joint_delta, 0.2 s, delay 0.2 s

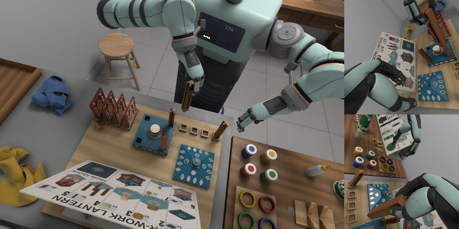R joints 100 40 -48 104 113 -98 60, 462 40 1109, 1 0 -100, 56 83 0, 17, tips 13 25 105, 18 54 106, 3 55 105. L joints 77 84 -33 113 127 -91 40, 484 233 1104, 0 0 -100, -77 64 0, 39, tips 12 -14 105, 18 -65 106, 3 -65 106. Torso joints 195. Base. Camera 807 140 1543, -46 -20 -87, -50 86 7

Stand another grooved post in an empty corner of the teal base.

R388582615451660446190485t502504499i500497499m500499500 L500501500500500500500501t500500500 B500500500
